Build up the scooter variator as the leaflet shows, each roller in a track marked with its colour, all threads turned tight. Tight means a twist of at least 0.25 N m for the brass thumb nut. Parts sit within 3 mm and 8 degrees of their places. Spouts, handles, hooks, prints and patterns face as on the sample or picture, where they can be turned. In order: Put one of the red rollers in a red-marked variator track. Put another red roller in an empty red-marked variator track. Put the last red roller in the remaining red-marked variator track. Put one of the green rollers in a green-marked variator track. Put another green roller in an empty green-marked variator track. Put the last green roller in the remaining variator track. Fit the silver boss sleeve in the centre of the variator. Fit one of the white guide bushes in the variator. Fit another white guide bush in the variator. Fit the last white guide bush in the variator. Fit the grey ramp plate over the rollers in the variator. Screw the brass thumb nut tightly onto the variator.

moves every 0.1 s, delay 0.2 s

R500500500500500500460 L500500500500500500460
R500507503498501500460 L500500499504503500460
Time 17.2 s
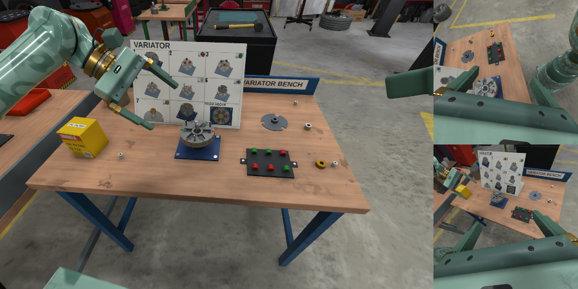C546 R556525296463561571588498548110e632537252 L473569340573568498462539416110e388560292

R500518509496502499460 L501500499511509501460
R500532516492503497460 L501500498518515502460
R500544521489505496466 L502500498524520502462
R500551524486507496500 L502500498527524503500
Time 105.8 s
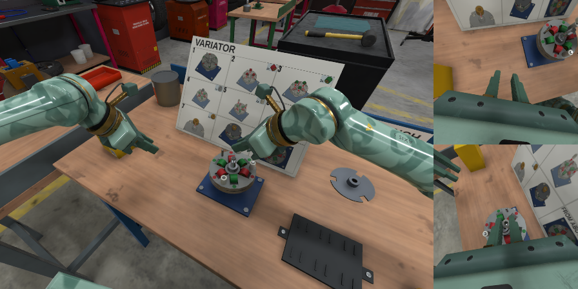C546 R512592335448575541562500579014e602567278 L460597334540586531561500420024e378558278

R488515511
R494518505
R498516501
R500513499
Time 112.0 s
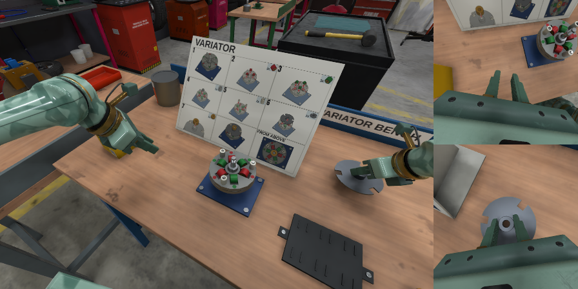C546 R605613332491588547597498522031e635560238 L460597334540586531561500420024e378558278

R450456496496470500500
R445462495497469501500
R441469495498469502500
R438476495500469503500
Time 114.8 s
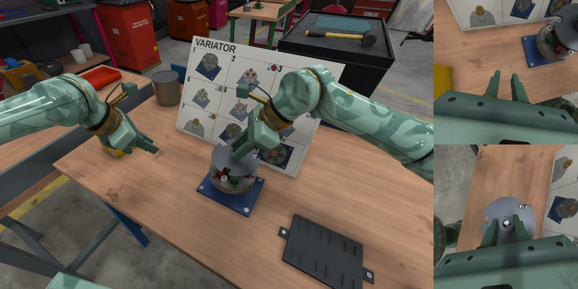C546 R512596328447585506512500599031e599561282 L460597334540586531561500420024e378558278

hold
hold
hold
R500504500
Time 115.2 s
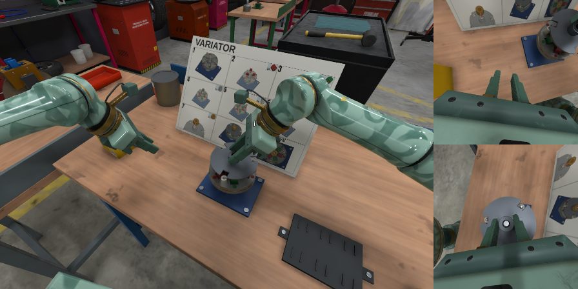C546 R512598328447585506512500599031e599562281 L460597334540586531561500420024e378558278

R500510500
R501512500
R501510500
R501508500
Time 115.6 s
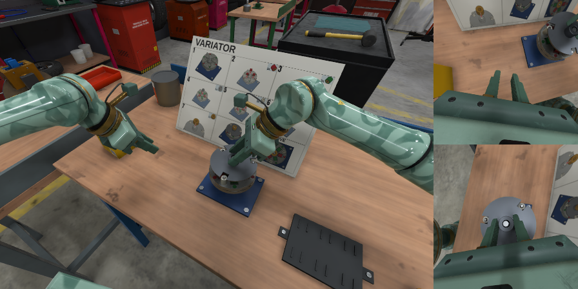C546 R512601328447585506511500599031e599564281 L460597334540586531561500420024e378558278

R501507500
R501504500
hold
hold
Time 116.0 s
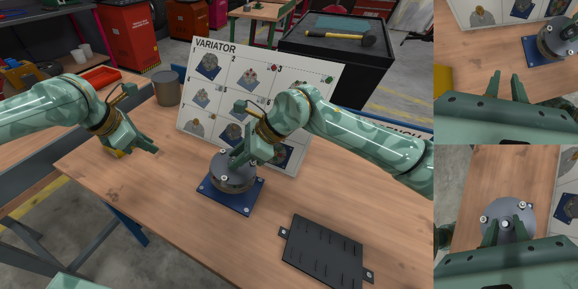C546 R512604328447584506511500599031e599566281 L460597334540586531561500420024e378558278

R501502500500500499517
hold
hold
hold
R499498499
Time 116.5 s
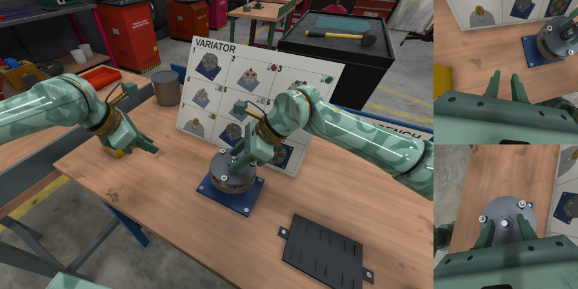C546 R512605328447585506511500599048e599566280 L460597334540586531561500420024e378558278

R499488499
R502478498
R510475492500499499500
R521478483501498497500
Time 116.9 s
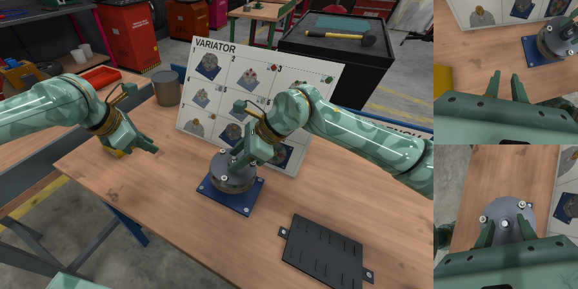C546 R512601328448585506512500599048e599563281 L460597334540586531561500420024e378558278

R537486472502496494500
R549493463502494492500
R556499457502493491500
R558503456501492491500
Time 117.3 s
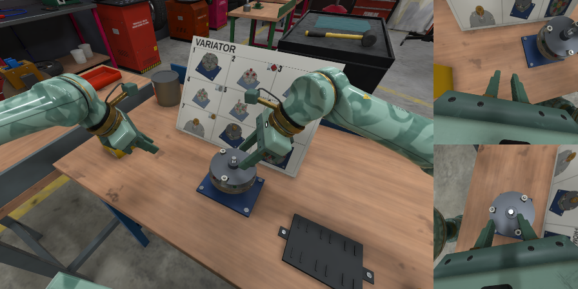C546 R523594320452588506508497600048e611557274 L460597334540586531561500420024e378558278

R557506456501492490500
R556507457501492490500
R557509457501491489500
R557511457500491489500
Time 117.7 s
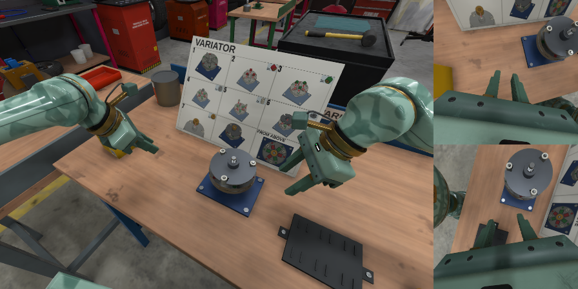C546 R547595303464593505497493600048e629552256 L460597334540586531561500420024e378558278

R557512456500491489500
R556513457500491490500
R556516458500491490500
R555518458500492490500
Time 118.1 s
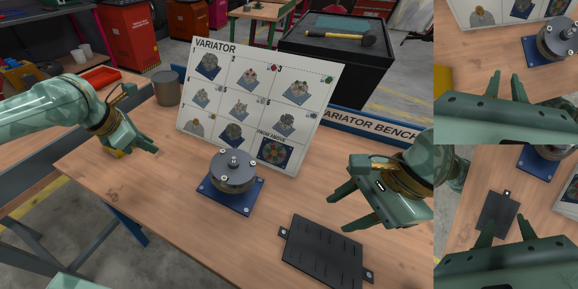C546 R571600286477597503483493598048e639548233 L460597334540586531561500420024e378558278

R554520459499492490500
R554523460499492490500
R552529462499493491500
R547533465499494492500
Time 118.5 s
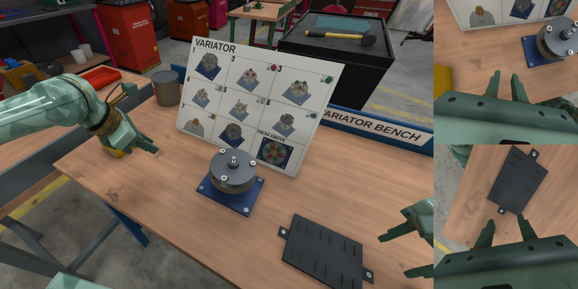C546 R594607270490599502471495596048e641545206 L460597334540586531561500420024e378558278

R533533475499496494500
R519529486
R508517494
R503506498500499499500
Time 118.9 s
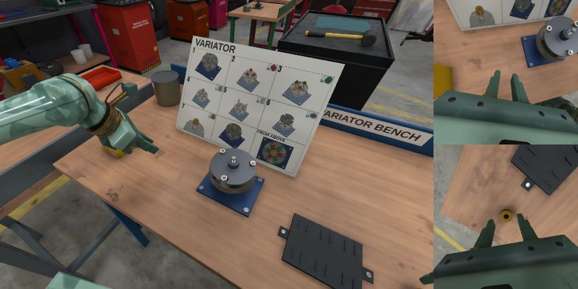C546 R610621258499600500464499593048e639543194 L460597334540586531561500420024e378558278

hold
hold
hold
hold
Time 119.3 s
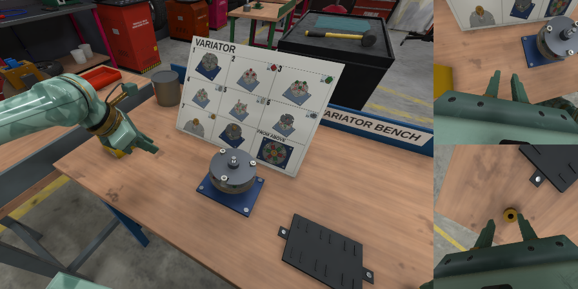C546 R612623257500600500463500593048e639543194 L460597334540586531561500420024e378558278

hold
R500510505500501500500
R500520511
R500523509 L500500500
R500518504
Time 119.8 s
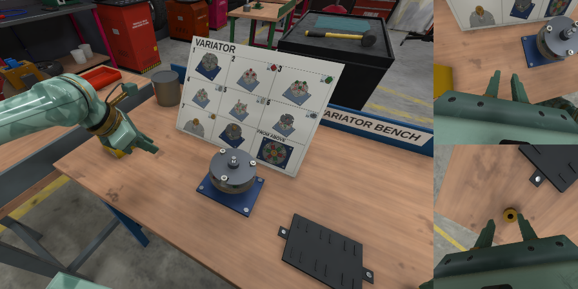C546 R612626259500600500463500593048e640544198 L460597334540586531561500420024e378559278

R500510500
hold
hold
hold
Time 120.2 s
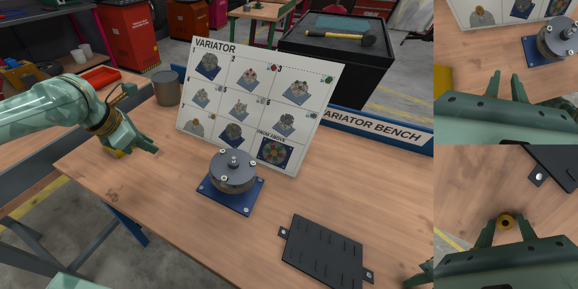C546 R612633260500600500463500593048e640546201 L460597334540586531561500420024e378558278

R500500500500500500482
hold
hold
hold
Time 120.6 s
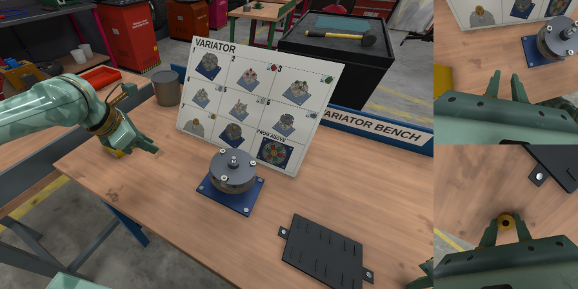C546 R612633260500600500463500593036e640546201 L460597334540586531561500420024e378558278

R500494500500499500493
R499482500500497500504
R494468504500494500500
R485457509500490500500
R476454516499487500500
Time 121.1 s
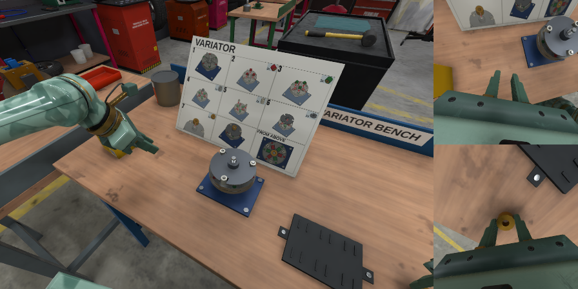C546 R611626261500600501459500591036e640544199 L460597334540586531561500420024e378558278

R467456524499484500500
R460462529500483500500e506505550
R456467532500482500500
R454472533500481500500
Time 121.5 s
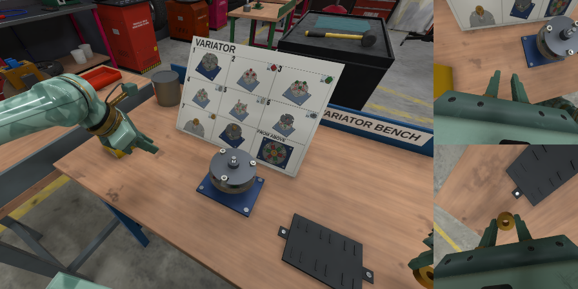C546 R598608270500600500441500581036e641546211 L460597334540586531561500420024e378558278

R452476534500481501500
R452480535500481501500
R451482536500481500500
R450485536500481500500
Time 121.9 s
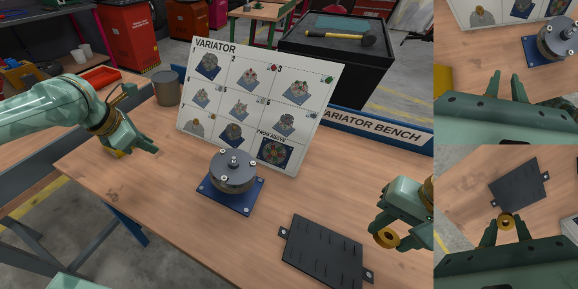C546 R578597284500600500422500562036e637545241 L460597334540586531561500420024e378558278

R449487536501480501500
R449489537501480501500
R449491537501481501500
R448492538501482501500
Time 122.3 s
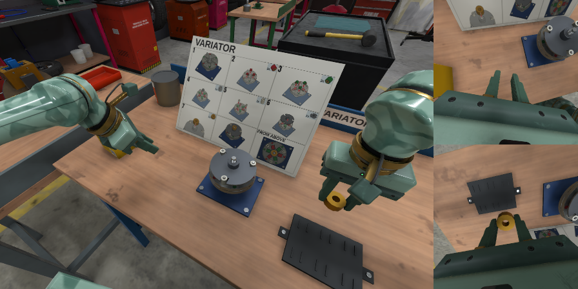C546 R557592298501600499407501538036e622541266 L460597334540586531561500420024e378558278

R448494538501482501500
R449497537501483501500
R449499538501484501500
R451502537501486501500
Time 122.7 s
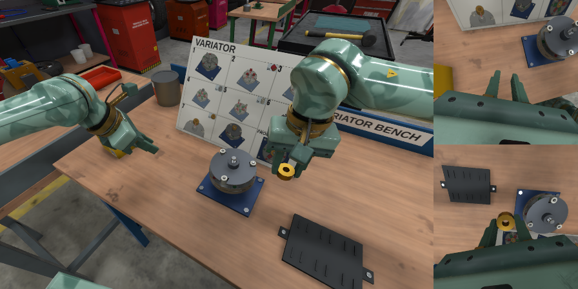C546 R534589313501600499401501513036e601537283 L460597334540586531561500420024e378558278

R455506534501489501500e448504519
R466512526502493501500
R480518516
R493517508
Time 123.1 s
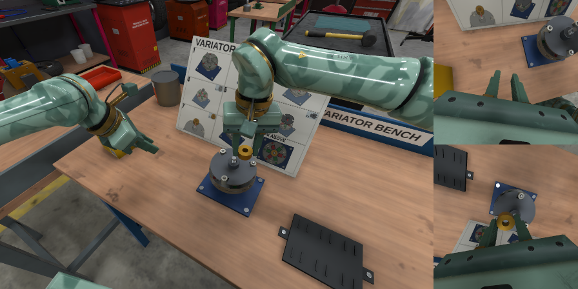C546 R516592326501600499400500496036e580538291 L460597334540586531561500420024e378558278

R500509503500500500500
R501502501
hold
hold
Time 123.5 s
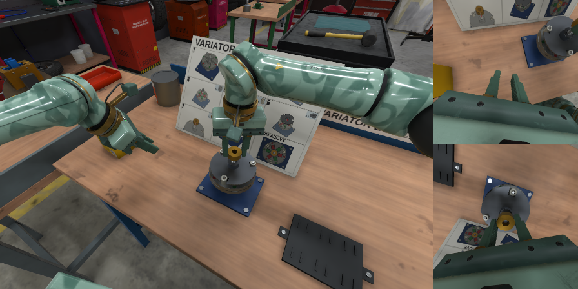C546 R513596328500600500400500495036e576540291 L460597334540586531561500420024e378558278

hold
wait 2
R500504499
R500508499
R501509499
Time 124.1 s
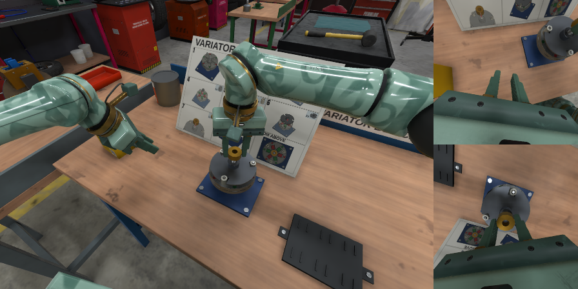C546 R513596328500600500400500495036e577540291 L460597334540586531561500420024e378558278

R501507499
R501505500
R501501500
hold
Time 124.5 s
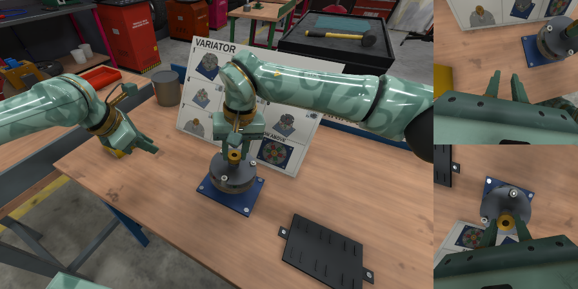C546 R513600328500600500400500495036e577542291 L460597334540586531561500420024e378558278

hold
R501501500500523500500
R501501500500546500500
R501501500500557500500e500514500
R501501500499558499500
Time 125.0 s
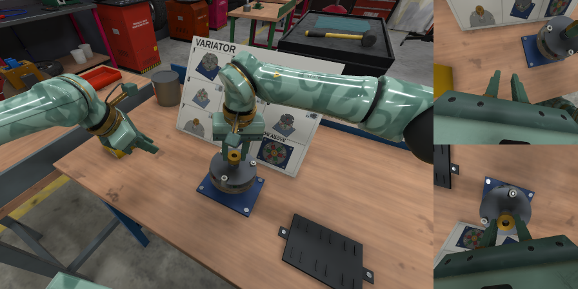C546 R513600328500600500401500516036e577544292 L460597334540586531561500420024e378558278

R501501500499558499500
R501501500500558499500e499515499
R501501500500557500500
R500501500499557500500
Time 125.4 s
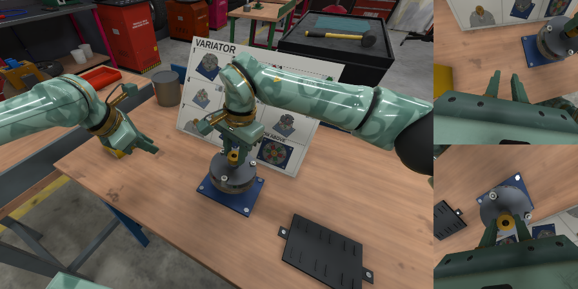C546 R513600328500600500445500583036e577549291 L460597334540586531561500420024e378559278

R500501500499558500500
R500501500499558499500
R500501501499558499500e498504500
R500501501499558499500e499500500
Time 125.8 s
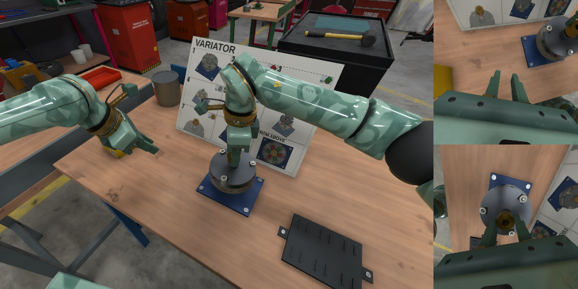C546 R513600328500600500524500597035e576554291 L460597334540586531561500420024e378559278

R500501501499557500500e500500500
R500501502499558500500e500499500
R500501502499558500500
R501500502500559500500e500502500
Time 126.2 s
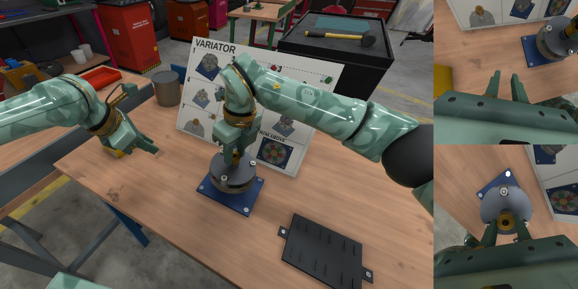C546 R513600328500600500587500549035e576554291 L460597334540586531561500420024e378559278

R501500502500558499500e501499500
R501500502500558499500e500497501
R501500502500558499500
R502500502500557499500e500500500
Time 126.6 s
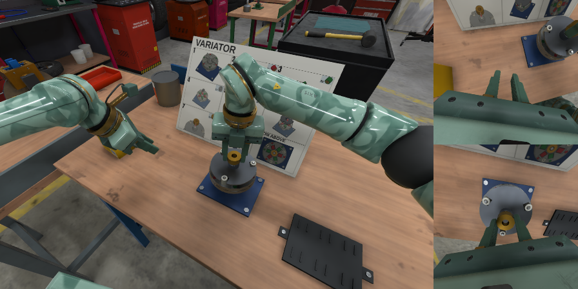C546 R513600328500600500595500469035e576554291 L460597334540586531561500420024e378559278

R502500502499558499500e500497500
R502500502499558499500e500496500
R502500501499558499500e500498500
R503500501499558499500e500499500
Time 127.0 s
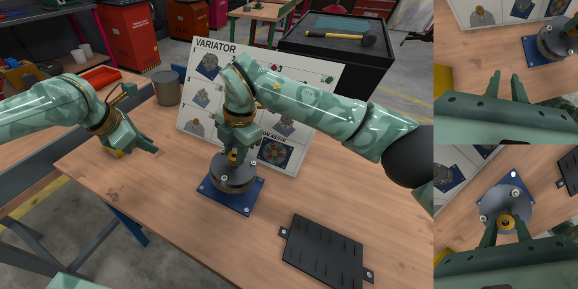C546 R513600328499600500541500409035e576554291 L460597334540586531561500420024e378558278

R503500501499558499500
R503500500499558499500
R503500500499558499500
R502500500498554500500
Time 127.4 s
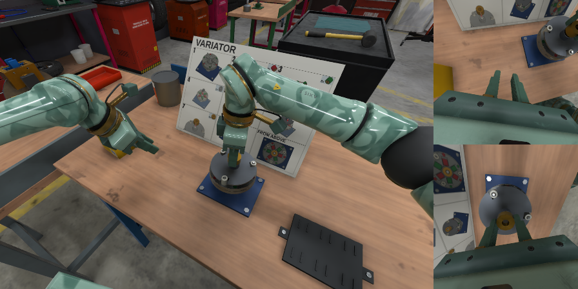C546 R513600328499600501461501408035e576557291 L460597334540586531561500420024e378559278

R502500500499535500500
R502500500499514500500
hold
hold
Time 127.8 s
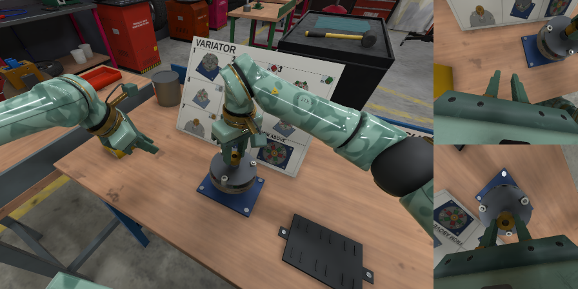C546 R513600328500600501415500447035e575560290 L460597334540586531561500420024e378559278

R502500499500479500510
R502500499500456500507
R501499499500445500500
R499499500500445501500
